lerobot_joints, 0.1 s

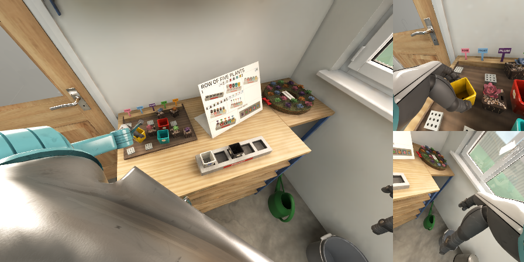R joints 25 50 -16 144 35 -113 61, 370 -291 293, 0 0 -100, 95 -31 0, 96, tips 15 -12 123, 21 106 124, 4 106 125. L joints -32 53 2 107 -4 -62 138, 311 550 57, 50 1 -87, 3 -100 0, 51, tips 15 -12 124, 21 -77 125, 4 -77 125. Torso joints 464. Base. Head 32 52. Camera 90 40 655, 53 33 -78, 53 -85 0
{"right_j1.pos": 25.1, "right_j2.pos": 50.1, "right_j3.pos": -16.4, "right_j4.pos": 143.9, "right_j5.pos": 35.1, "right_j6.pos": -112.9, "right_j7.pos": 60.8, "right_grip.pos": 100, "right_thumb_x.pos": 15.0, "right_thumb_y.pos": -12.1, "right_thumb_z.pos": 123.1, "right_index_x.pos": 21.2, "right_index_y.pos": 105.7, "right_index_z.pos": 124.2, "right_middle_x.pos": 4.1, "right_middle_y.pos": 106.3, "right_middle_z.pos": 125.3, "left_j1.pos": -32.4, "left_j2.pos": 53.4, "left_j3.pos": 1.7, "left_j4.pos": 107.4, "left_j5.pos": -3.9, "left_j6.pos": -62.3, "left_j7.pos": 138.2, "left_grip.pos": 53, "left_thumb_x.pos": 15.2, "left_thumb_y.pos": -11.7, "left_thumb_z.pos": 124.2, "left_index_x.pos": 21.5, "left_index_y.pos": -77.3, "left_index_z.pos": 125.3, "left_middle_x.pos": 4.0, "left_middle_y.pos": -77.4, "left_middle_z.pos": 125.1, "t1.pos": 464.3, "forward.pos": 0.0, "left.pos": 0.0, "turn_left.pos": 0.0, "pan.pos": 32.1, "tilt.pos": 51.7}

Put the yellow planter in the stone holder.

{"right_j1.pos": 25.1, "right_j2.pos": 50.1, "right_j3.pos": -16.4, "right_j4.pos": 143.9, "right_j5.pos": 35.1, "right_j6.pos": -112.9, "right_j7.pos": 60.8, "right_grip.pos": 100, "right_thumb_x.pos": 15.0, "right_thumb_y.pos": -12.0, "right_thumb_z.pos": 123.1, "right_index_x.pos": 21.2, "right_index_y.pos": 105.6, "right_index_z.pos": 124.3, "right_middle_x.pos": 4.0, "right_middle_y.pos": 106.3, "right_middle_z.pos": 125.3, "left_j1.pos": -32.4, "left_j2.pos": 53.4, "left_j3.pos": 1.7, "left_j4.pos": 107.5, "left_j5.pos": -3.9, "left_j6.pos": -62.3, "left_j7.pos": 138.2, "left_grip.pos": 37, "left_thumb_x.pos": 16.2, "left_thumb_y.pos": -28.5, "left_thumb_z.pos": 122.3, "left_index_x.pos": 20.4, "left_index_y.pos": -65.5, "left_index_z.pos": 123.5, "left_middle_x.pos": 4.0, "left_middle_y.pos": -70.5, "left_middle_z.pos": 124.1, "t1.pos": 464.4, "forward.pos": -0.1, "left.pos": 0.0, "turn_left.pos": 0.0, "pan.pos": 32.0, "tilt.pos": 51.7}
